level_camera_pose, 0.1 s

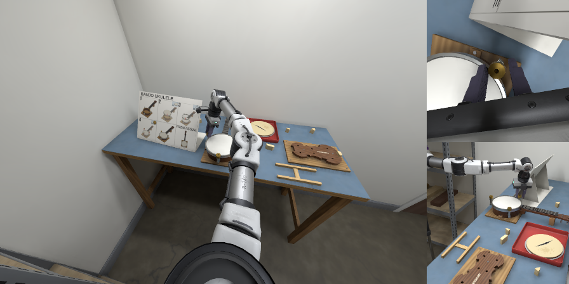R -29 517 666, -24 97 -9, -31 1 95, 33. Base. Camera 608, 0 66 75, 100 0 0
R493629416476597491469501595033 B500500500

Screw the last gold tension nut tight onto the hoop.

R493629416476597491468500595000
